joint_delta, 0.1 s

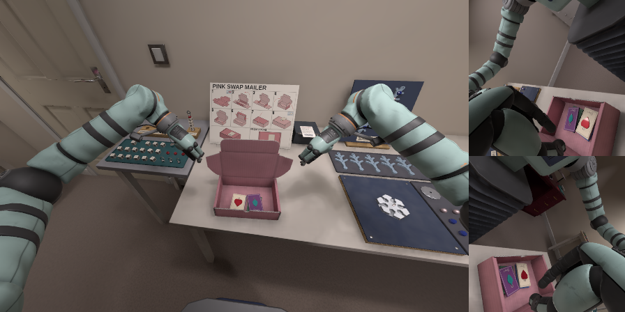R joints 70 55 -37 84 156 -112 -45, 512 -163 201, 8 22 -97, -55 82 14, 3, tips 13 28 103, 14 51 103, 5 37 62. L joints 67 59 -38 91 152 -103 -44, 499 166 199, 9 -21 -97, 46 88 -15, 5, tips 13 -26 103, 14 -50 103, 5 -37 62. Torso joints 199. Base. Camera 177 9 542, 71 8 -70, 10 -99 -2

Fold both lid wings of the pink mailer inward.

R531459482434533439456509t499494502i499506501m500500501 L534461482428547418446507t499505502i498493502m500500500 B500500500
